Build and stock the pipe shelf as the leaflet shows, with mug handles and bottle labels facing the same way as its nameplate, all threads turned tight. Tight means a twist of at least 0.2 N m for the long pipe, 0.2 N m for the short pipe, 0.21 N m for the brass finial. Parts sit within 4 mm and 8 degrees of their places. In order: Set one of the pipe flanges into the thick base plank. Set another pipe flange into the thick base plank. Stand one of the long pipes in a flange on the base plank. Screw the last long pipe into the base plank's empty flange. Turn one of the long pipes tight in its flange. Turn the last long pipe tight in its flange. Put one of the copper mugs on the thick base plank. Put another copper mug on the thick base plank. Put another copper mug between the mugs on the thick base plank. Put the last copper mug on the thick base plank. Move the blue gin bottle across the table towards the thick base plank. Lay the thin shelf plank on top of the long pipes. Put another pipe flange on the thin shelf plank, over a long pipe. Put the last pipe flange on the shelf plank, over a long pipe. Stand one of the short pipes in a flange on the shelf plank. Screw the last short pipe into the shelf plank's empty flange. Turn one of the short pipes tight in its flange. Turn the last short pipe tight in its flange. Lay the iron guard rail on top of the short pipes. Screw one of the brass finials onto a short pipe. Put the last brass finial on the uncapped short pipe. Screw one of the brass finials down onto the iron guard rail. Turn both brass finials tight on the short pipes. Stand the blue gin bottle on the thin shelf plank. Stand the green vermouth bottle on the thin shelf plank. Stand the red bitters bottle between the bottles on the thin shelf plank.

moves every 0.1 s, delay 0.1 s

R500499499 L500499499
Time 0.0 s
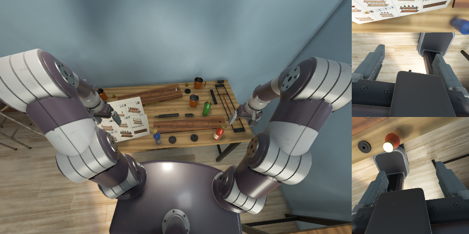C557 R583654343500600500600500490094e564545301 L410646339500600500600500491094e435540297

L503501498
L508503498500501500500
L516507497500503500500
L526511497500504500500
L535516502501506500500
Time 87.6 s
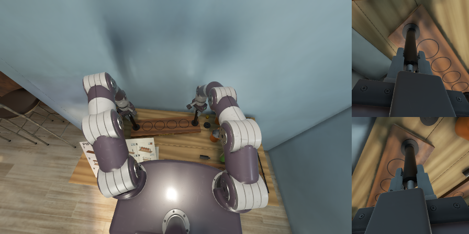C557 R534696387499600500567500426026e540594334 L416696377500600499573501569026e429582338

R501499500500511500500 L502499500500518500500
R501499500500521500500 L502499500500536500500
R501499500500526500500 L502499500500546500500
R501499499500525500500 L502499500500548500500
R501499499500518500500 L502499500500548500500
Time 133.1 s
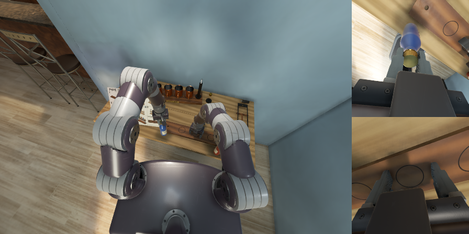C557 R534738365501600501410500544076e538618334 L472691364500600500599500513027e465572332

R497507487499498500500
R497506489
R497506487499499500500
R500499501500500500500
hold
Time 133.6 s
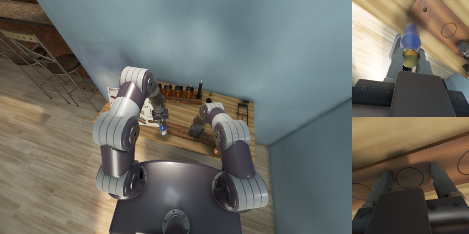C557 R533738361500600501409500542076e536617334 L472691364500600500599500513027e465572332

hold
hold
hold
R500494499
R499490501501500500497
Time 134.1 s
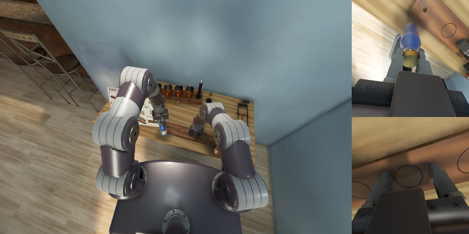C557 R533738362501600501409500542077e537617334 L472691363500600500599500513027e465572332

R494487508502499501500
R486487516503498502486
R478491527504498502500
R473496534506497502485
R470499537507497503500
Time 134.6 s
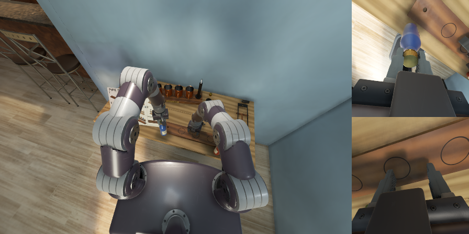C557 R528733369499600505408497540061e534614334 L472691363500600500599500513027e465572332

R470500537507497504484
R473500533506497503500
R477501528506497503486
R484504519
R491508512503499502500
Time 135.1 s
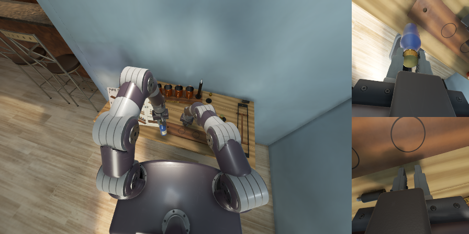C557 R513734387493599515407489534016e528624334 L472691363500600500599500513027e465572331

R497512505
R500514501
R501513499
R501509499
R500505499
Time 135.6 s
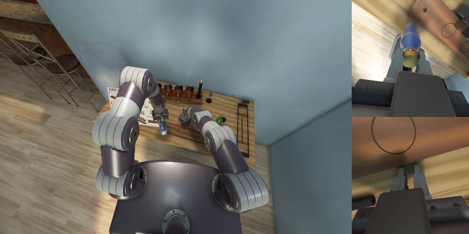C557 R511740391492598517407486533016e528634333 L472691363500600500599500513027e465572332

R500501499
hold
hold
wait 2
R500499498
R500499497
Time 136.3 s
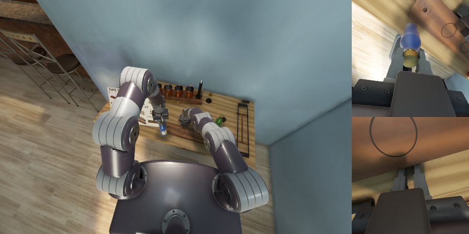C557 R511741391491598517407486533016e528636333 L472691363500600500599500513027e465572332

R499499495500499499500
R499499494
R499498493500499500500
R499498493500499500500
R499499493500499500500
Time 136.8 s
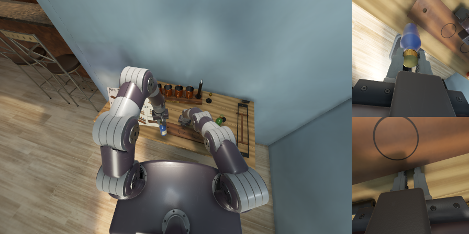C557 R510741389492598517406487532016e527634333 L472691363500600500599500513027e465572332

R499500492500499500500
R499500492500499500500
R498499493500498500500
R498499493
R499500493500499499500
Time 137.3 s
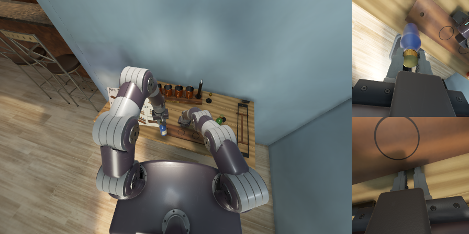C557 R509741386492598517405487529016e526631332 L472691363500600500599500513027e465572332

R499499493
R499499493500499500500
R498499493
R498499493500499500500
R499499493500498500500
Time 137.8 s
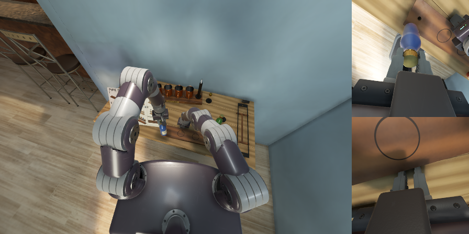C557 R508741383492598517405487528016e525630332 L472691363500600500599500513027e465572332

R499499494
R499499495
R499499496
hold
hold
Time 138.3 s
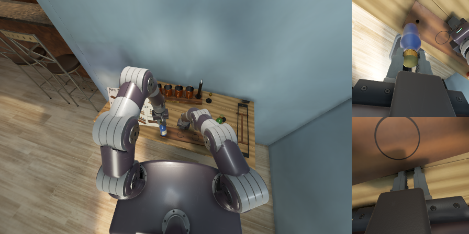C557 R508741381492598517404487526016e525628332 L472691363500600500599500513027e465572332

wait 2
R501494501 L501498500
R502487502 L503498502500501500500
R502475503 L505498506500502500500
R502465501500501500500 L507499509500503500500
R508463502499511501500 L509499513501503500500
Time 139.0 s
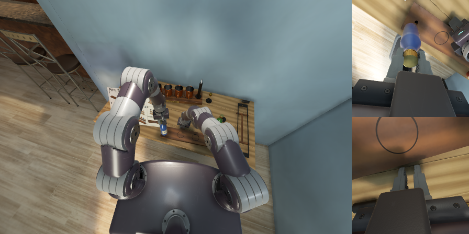C557 R508736382492598517404487526016e525623333 L473691365500600499599500512027e466573332

R517468503497523503500 L512499517501504500500
R524471505496533504500 L515499522501505500500
R528474505496538505503 L517500524501506500500
R530476505496540505500 L517500526501506500500
R530477503495540506500 L517500526501506500500
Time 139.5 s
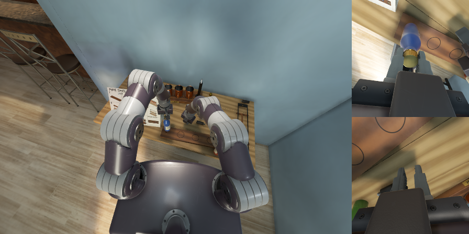C557 R517720384493598516425484564019e530607334 L480692375500600500600500504027e469578336

R530480501495540506500 L517500526501507500500
R531482500495541505500 L517499525501507500500
R532486496496540504500 L514499522501506500500
R533489494496540504504 L512499519501504499500
R534493491496541504500 L510499515501504499500
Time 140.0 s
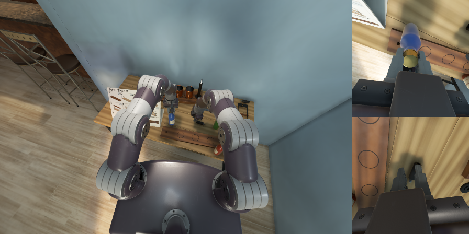C557 R533711385494599513488486598019e540598334 L488693388499600499600501492027e473588340

R535495489496541503500 L508499511501503500500
R535497487496540503500 L505499507501502500500
R535499486496540503503 L503498505501501500500
R535499485497540503500
R535498486497540503500
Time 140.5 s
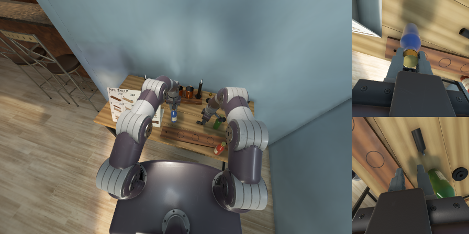C557 R551709379495599510559495581026e551594334 L492694395500600500599500487027e475593342

R535499486497540503500
R535499485497540502503
R535499485497540502500
R534500485497540502500
R533501484497540502500
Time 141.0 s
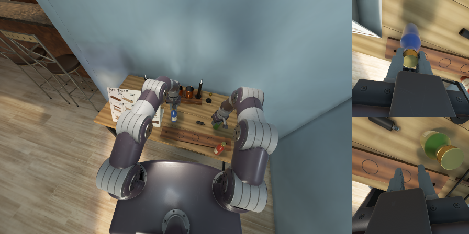C557 R570709372496600508598502520029e563593331 L492694395500600500599501487027e475593342

R531503483497539501500
R530506481497540501500
R527508480498541501504
R525511478498541500500
R523513477498540500500
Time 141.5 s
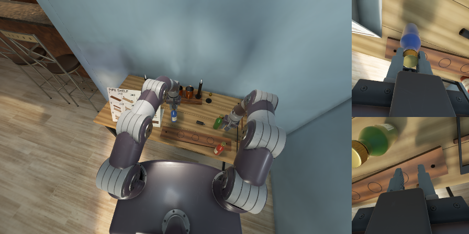C557 R586712364497600505585505448033e574594328 L492694395499600500599501487027e475593342

R521515475498540500500
R520517474498540500507
R519518474498540500500
R519518474499540499500
R516516477499535499500
